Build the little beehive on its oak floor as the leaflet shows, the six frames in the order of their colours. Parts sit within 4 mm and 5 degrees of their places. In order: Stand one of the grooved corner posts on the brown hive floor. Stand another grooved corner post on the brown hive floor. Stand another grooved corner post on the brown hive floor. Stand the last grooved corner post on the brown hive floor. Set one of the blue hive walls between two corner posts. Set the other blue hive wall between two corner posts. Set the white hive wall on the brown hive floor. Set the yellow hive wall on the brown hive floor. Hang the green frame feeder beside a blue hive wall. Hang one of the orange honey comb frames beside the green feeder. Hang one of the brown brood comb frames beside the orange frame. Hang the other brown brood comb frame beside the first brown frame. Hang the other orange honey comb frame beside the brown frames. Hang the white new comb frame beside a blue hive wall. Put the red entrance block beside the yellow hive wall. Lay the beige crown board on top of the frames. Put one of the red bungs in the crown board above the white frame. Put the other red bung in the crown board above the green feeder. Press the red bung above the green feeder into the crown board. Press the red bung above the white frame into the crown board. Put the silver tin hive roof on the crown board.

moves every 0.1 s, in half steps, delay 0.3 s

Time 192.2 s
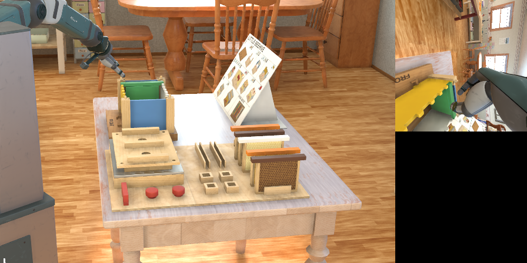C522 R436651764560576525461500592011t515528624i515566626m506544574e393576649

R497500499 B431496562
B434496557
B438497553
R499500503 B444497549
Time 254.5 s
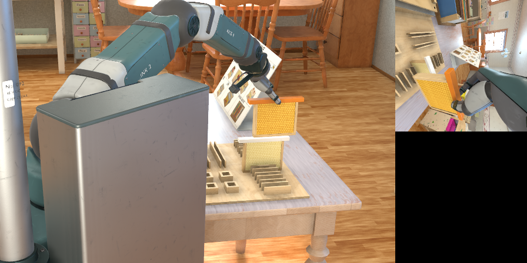C522 R560632651564576512481500598006t516532624i516562625m506544564e493561545

hold
R499498498
hold
hold
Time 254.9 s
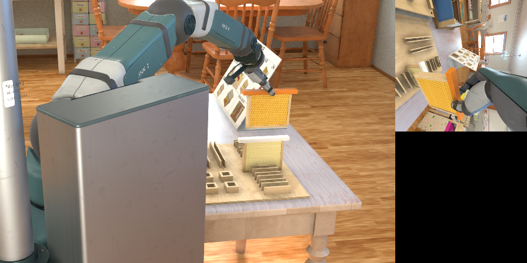C522 R556629654564576513479500598006t516532624i516562625m506544564e491561546

R502498499 B502500501
B507500500
B515500500
B523500499
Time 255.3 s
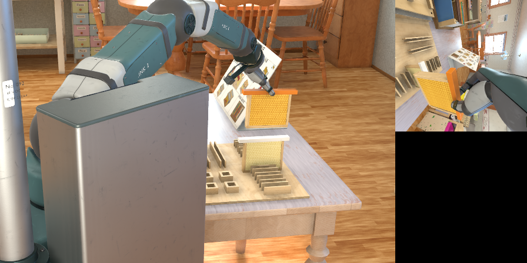C522 R556629654564576513479500598006t516532624i516562625m506544564e491561545

B531500498
B538500498
B545500497
B551500497
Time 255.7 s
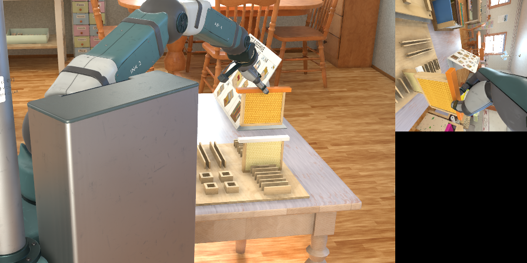C522 R551629659564576513479500598006t516532624i516562625m506544564e487561549

B557500497
B562500497
B566500497
B569500496
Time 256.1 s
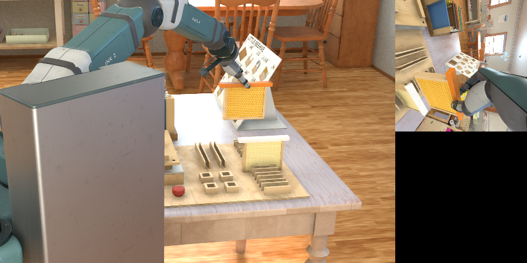C522 R538629672564576513480500598006t516532624i516562625m506544564e474561562

B571500496
B573500496
B573500497
B573500497
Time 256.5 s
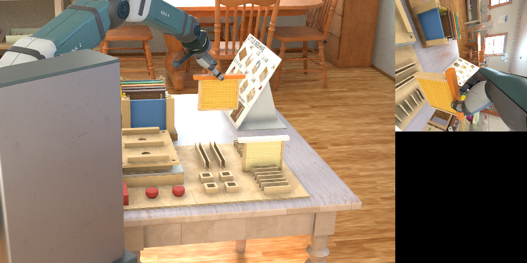C522 R520629691564576512481500598006t516532624i516562625m507544564e455561581

B572500496
B569499496
B567499497
B563500499
